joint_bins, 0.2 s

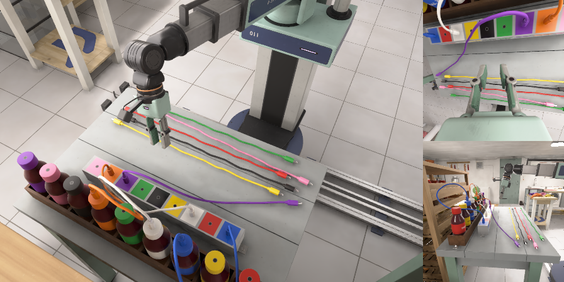R joints 13 95 87 81 16 -83 -11, 719 -89 977, 26 22 -94, -1 -97 -23, 27. Torso joints 649. Base. Camera 1108 287 1666, -52 -29 -80, -48 88 -1

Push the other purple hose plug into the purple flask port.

115 127 132 132 135 105 175 71 128 128 128 128
